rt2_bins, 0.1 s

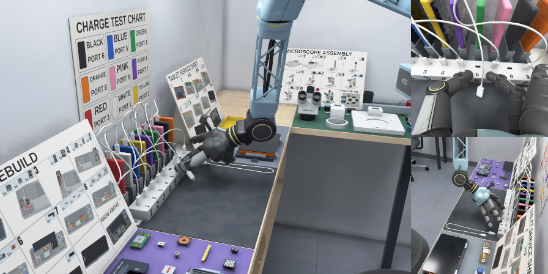R 788 -49 60, 81 -17 -56, -20 -98 1, 27, tips 0 -26 176, 30 119 162, 0 24 178, -30 125 157. Base. Camera 640 1054 574, 7 -93 -36, -100 -8 1

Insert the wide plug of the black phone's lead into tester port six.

0 125 129 130 128 128 128 209 128 128 128 128 128 128 128 128 128 128 128 128 128 128 128
